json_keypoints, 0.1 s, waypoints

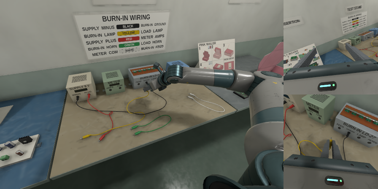R 667 -278 92, 65 25 -72, 36 -93 -1, 12. L 442 520 327, 91 -41 -7, -41 -90 -11, 128. Base. Head -22 40. Camera 132 -31 543, 71 -28 -65, -37 -93 0
{"right": {"points": [589.1, -307.7, 178.2, 661.0, -262.8, 91.7, 672.3, -292.4, 91.5]}, "left": {"points": [332.6, 568.2, 335.7, 411.6, 452.6, 318.8, 472.4, 586.4, 335.6]}, "base": [0.0, 0.0, 0.000], "head": [-0.381, 0.701]}

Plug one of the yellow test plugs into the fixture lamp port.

{"right": {"points": [618.7, -380.4, 168.1, 701.6, -367.8, 81.6, 702.2, -387.8, 81.7]}, "left": {"points": [333.0, 568.5, 335.8, 412.0, 452.9, 318.9, 472.8, 586.8, 335.8]}, "base": [-0.3, -0.1, 0.001], "head": [-0.367, 0.700]}
